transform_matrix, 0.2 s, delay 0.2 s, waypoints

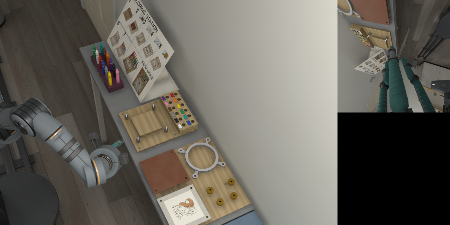R 487 -334 1019, 43 55 -72, -57 -45 -69, 48. Base. Camera 283 -1078 2295, 28 52 -81, 90 -43 4
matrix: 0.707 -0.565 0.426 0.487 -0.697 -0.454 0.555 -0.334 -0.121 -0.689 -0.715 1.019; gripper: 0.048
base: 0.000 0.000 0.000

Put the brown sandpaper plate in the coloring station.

matrix: 0.416 -0.573 0.706 0.497 -0.836 0.063 0.544 -0.360 -0.357 -0.817 -0.453 0.979; gripper: 0.019
